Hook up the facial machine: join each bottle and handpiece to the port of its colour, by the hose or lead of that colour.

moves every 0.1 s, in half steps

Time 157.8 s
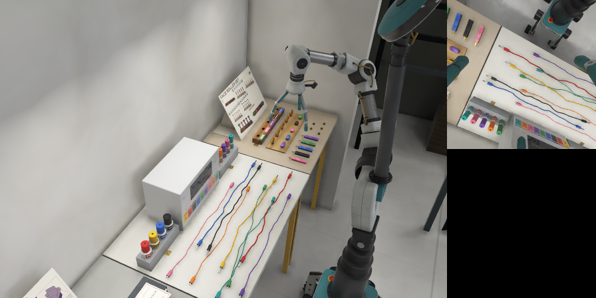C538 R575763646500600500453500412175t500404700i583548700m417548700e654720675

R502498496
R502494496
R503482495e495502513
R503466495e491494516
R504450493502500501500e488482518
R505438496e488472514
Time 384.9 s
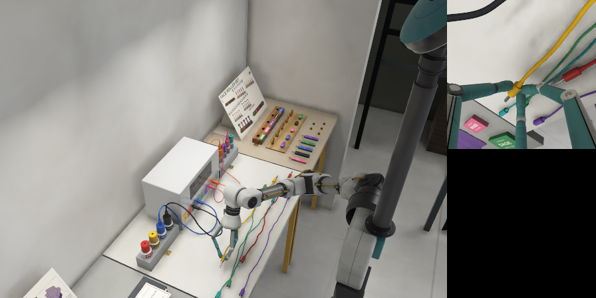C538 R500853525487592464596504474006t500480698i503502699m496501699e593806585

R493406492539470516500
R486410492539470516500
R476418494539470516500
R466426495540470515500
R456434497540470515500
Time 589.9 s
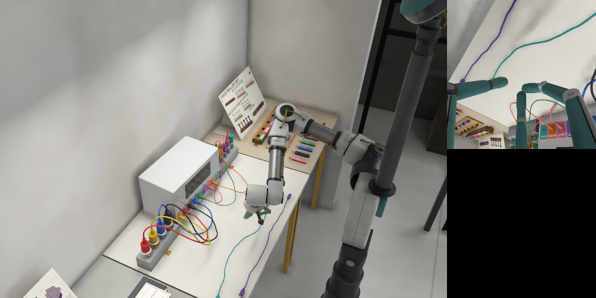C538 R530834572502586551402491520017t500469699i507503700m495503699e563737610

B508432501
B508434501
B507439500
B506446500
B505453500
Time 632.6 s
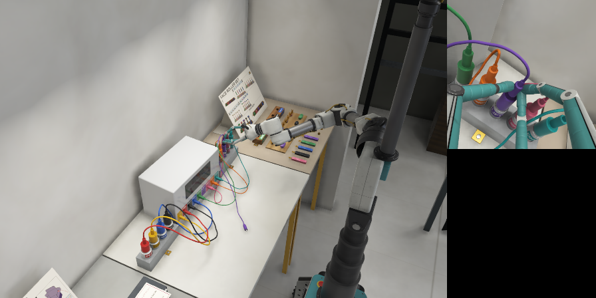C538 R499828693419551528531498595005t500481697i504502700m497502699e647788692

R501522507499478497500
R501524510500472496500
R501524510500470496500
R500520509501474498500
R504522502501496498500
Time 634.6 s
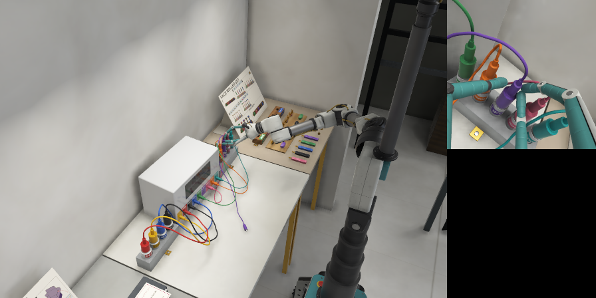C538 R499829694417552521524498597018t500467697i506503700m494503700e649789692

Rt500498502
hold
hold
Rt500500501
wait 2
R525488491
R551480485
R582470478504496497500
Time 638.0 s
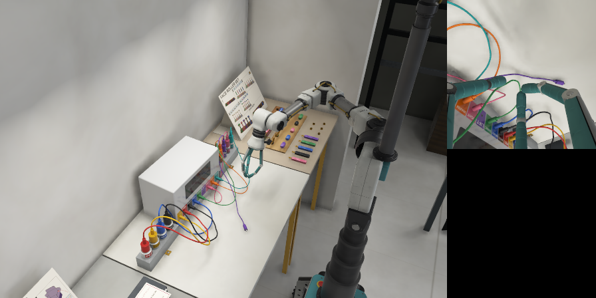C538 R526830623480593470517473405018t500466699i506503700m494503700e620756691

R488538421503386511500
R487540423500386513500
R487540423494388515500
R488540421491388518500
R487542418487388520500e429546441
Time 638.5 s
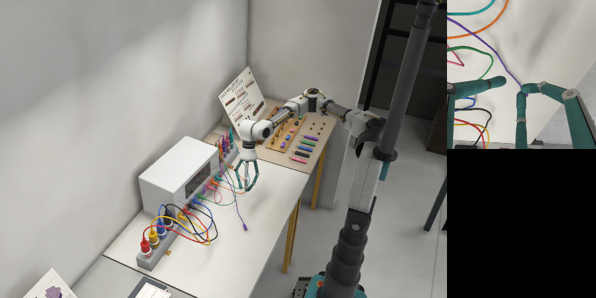C538 R525838608499592461580477445018t500466699i506503700m494503700e604762682

R488546416481390522500e435546440
R489548419476392523500e434552433
R491552425476398523500e439556431
R494558426481420519500e450552437
R497564430486448513500e461548445
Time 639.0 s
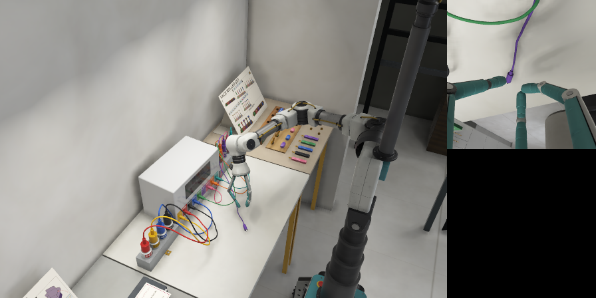C538 R524848592517587454598488513018t500466699i506503700m494503700e591772669

R501562439
R503554452
R503536470
hold
R502506492
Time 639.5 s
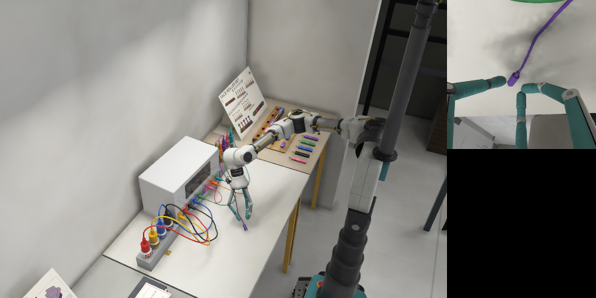C538 R524858584520586453596491525018t500466699i506503700m494503700e588778663

hold
hold
hold
R503510490
R505522482
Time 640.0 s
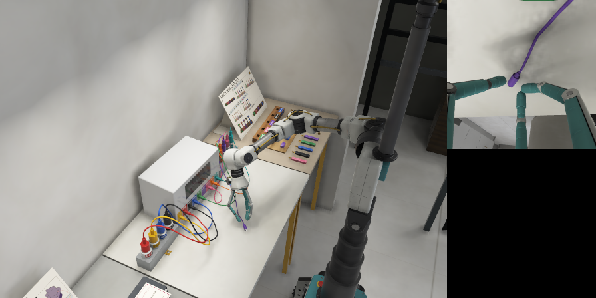C538 R524859583520586453597491525018t500466699i506503700m494503700e588778663

R507536474
R507540474
R504538480
R502532488
hold
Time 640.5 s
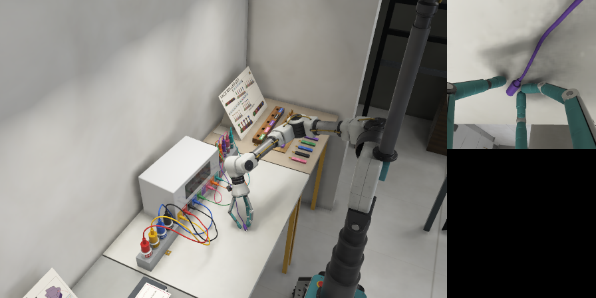C538 R525866579520586453597491525018t500467699i506503700m494503700e587783660

R502510496
Ri500500499
Rt500498501
Rt500497502i500501499
Rt500496502
Rt500502500i498499500m503499500
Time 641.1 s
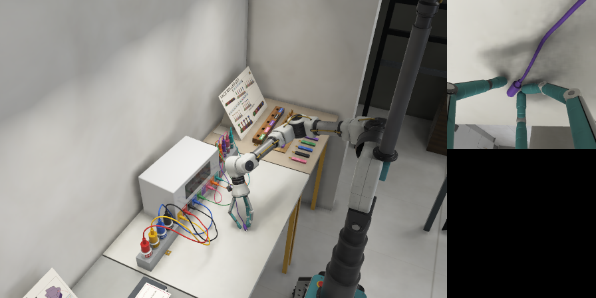C538 R525866579519586453597492525018t500468700i506504699m494503700e588783660

Rt500506500i497498501m504498500
hold
Ri496498500
Rt500505500
Rt500506500
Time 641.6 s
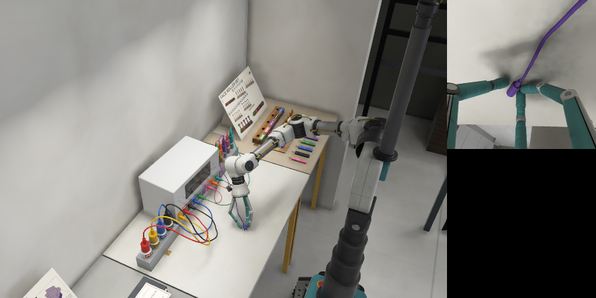C538 R524866579519586453597493525013t500472700i505502700m495502701e588783660

hold
Rt500505500
Rt500505500
Rt500506500
Rt500512496i484491492m517492492
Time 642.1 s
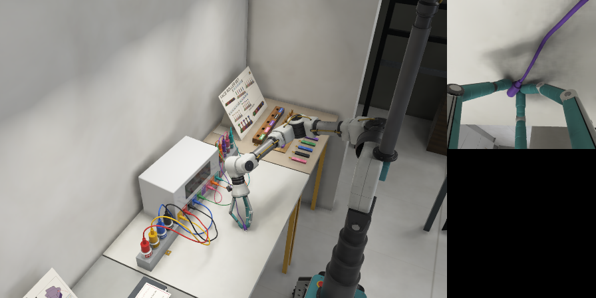C538 R524866579519586453597492525010t500477700i504502700m494502701e588783660

Rt500523491i470483483m531483482
R505498498t500532487i459477473m542477473
R504490497501502498500
R505482498503510499500e506486514
R504474497502520501500t500526490i464479477m538480477e514482525
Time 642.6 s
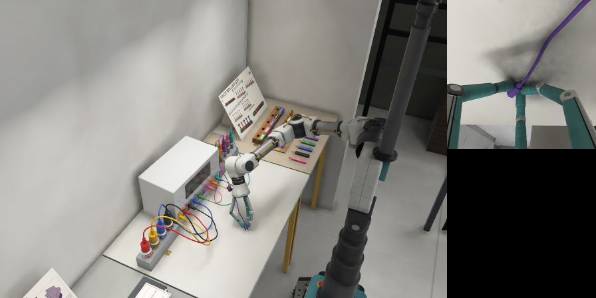C538 R525866579519586453597491523005t500480698i503502699m496501700e588783661

R506470497502530501500t500520494i471483484m530484484
R508466498502540501500m530484483
R508462498502546501500
R510460499502550501500
R507458499502552501500m531484483
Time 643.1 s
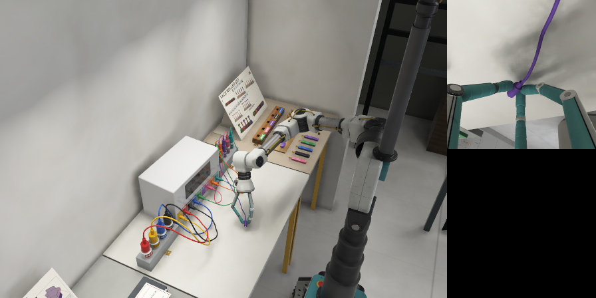C538 R525859579506587451600492497006t500480698i503502699m496501700e594780669

R507460499502552501500
R504460502499554502500
R501462503501554503500
R497462505501554503500e530490528
R496462507502552501500e524488522
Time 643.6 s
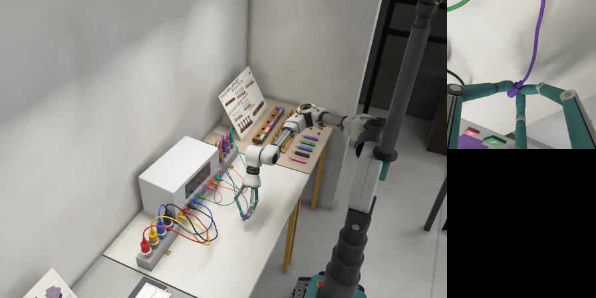C538 R524852580487587453592494462006t500480698i503502699m496501700e601778676

R493462508502552501500
R491462509502554501500
R490466510502554501500
R488470509501554503500
R487474511501554503500
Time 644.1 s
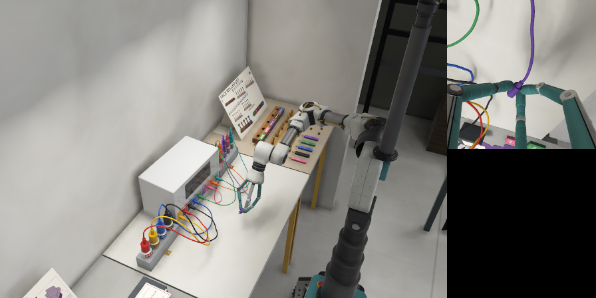C538 R521845583471588462573495432006t500480698i503502699m496501700e604777678

R484478512501554503500
R482480513502554501500
R480482512502554501500
R478484511502552501500
R475486512504552502500
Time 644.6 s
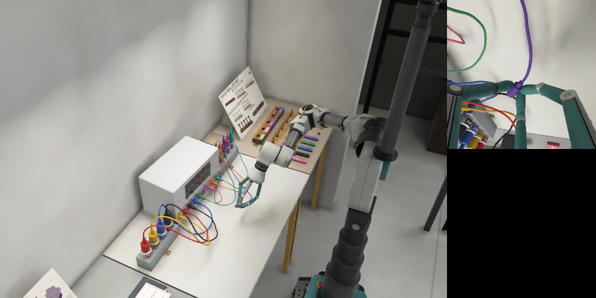C538 R517842587459588476543496410006t500480698i503502699m496501700e603781676

R472490514504554502500
R469492515504554502500
R469496515504554502500
R466498516503554504500
R466502516503554504500
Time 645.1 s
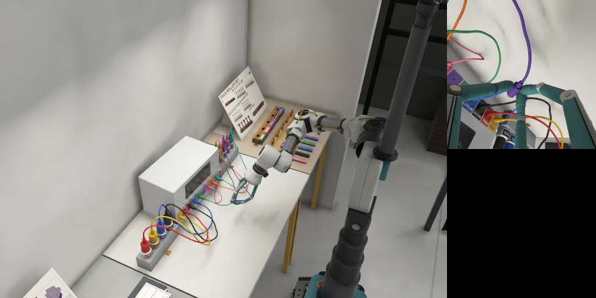C538 R510841592452588494508498400006t500480698i503502699m496501700e598784670

R465504515503554504500
R466504516504554502500e464510458
R467506514504552502500
R467506514502552501500
R467508514502552501500
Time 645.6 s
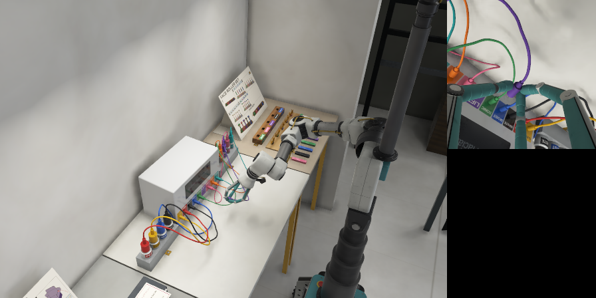C538 R503842597452587513472499404006t500480698i503502699m496501700e590787661

R462514520504550502500
R454520527504542502500
R443532538504528502500
R438540548501516503500
R442542548
